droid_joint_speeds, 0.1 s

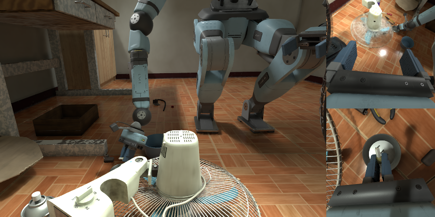R joints 10 31 -60 38 -30 -24 -54, 384 -539 65, 46 -35 -82, -60 -80 0, 9. L joints 12 33 -57 107 59 -24 148, 420 27 454, 32 -85 -42, -93 -36 3, 94. Torso joints 10. Camera 1040 -377 471, -95 -2 -30, -2 100 -2

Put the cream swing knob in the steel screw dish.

[0.20, -0.49, 0.09, -1.02, -1.08, 0.40, 0.93, 1.00, 0.00, 0.00, 0.00, 0.00, 0.00, 0.00, 0.00, 0.00, 0.000]
